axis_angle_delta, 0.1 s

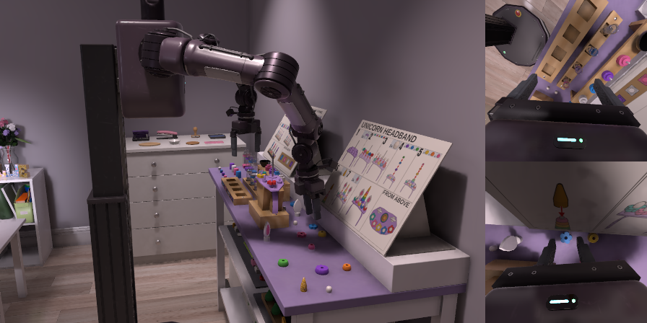R 521 -160 51, 17 3 -98, 16 -99 0, 40. L 384 218 182, -1 0 -100, 86 51 0, 110. Base. Camera 57 -1337 514, 19 95 -23, 98 -20 -1

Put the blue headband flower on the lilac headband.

right position: 0.0 0.1 -0.8
left position: 0.0 0.0 0.0; rotation: 1.00 -0.01 -0.05 0.1
base: 0.0 0.0 0.0
